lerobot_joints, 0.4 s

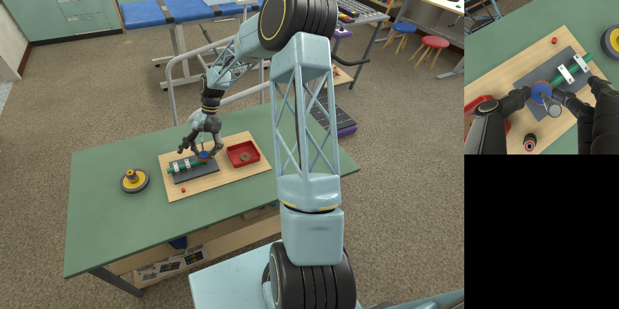R joints 18 44 24 100 2 59 -52, 646 74 888, -34 29 -89, 60 80 4, 38, tips 0 -32 175, 30 95 176, 0 29 177, -30 94 177. Torso joints 482. Base. Head -20 50. Camera 12 177 1629, 60 -22 -77, -34 -94 0
{"j1.pos": 18.5, "j2.pos": 43.9, "j3.pos": 24.4, "j4.pos": 100.4, "j5.pos": 1.7, "j6.pos": 58.6, "j7.pos": -52.4, "grip.pos": 25, "thumb_x.pos": 0.0, "thumb_y.pos": -31.7, "thumb_z.pos": 175.4, "index_x.pos": 30.3, "index_y.pos": 95.5, "index_z.pos": 175.9, "middle_x.pos": 0.0, "middle_y.pos": 29.1, "middle_z.pos": 177.2, "ring_x.pos": -30.3, "ring_y.pos": 94.3, "ring_z.pos": 176.7, "t1.pos": 482.1, "forward.pos": 0.0, "left.pos": 0.0, "turn_left.pos": 0.0, "pan.pos": -20.0, "tilt.pos": 50.1}

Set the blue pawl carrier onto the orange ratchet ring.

{"j1.pos": 18.6, "j2.pos": 41.8, "j3.pos": 24.7, "j4.pos": 100.3, "j5.pos": 1.9, "j6.pos": 60.3, "j7.pos": -52.0, "grip.pos": 34, "thumb_x.pos": 0.0, "thumb_y.pos": -39.2, "thumb_z.pos": 175.4, "index_x.pos": 30.3, "index_y.pos": 118.7, "index_z.pos": 161.4, "middle_x.pos": 0.0, "middle_y.pos": 36.5, "middle_z.pos": 177.8, "ring_x.pos": -30.3, "ring_y.pos": 118.6, "ring_z.pos": 162.0, "t1.pos": 482.2, "forward.pos": 0.1, "left.pos": 0.0, "turn_left.pos": 0.0, "pan.pos": -19.9, "tilt.pos": 50.1}
